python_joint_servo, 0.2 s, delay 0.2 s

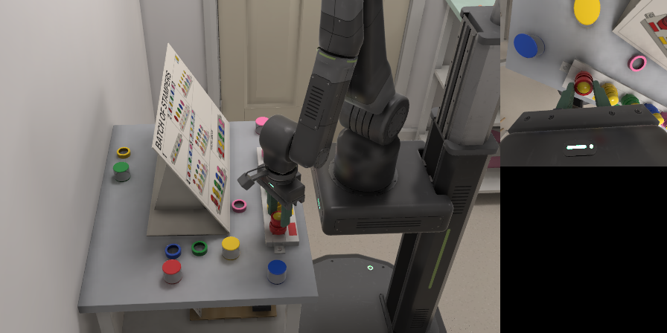R joints -46 31 131 0 19 -167, 275 131 64, 0 0 -100, 55 -84 0, 35. Torso joints 469. Base. Camera 385 1047 1013, -4 -75 -66, -100 5 0
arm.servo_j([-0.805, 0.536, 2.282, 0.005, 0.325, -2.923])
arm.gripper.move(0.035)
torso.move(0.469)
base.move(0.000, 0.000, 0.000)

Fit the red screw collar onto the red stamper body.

arm.servo_j([-0.811, 0.561, 2.287, -0.006, 0.297, -2.618])
arm.gripper.move(0.029)
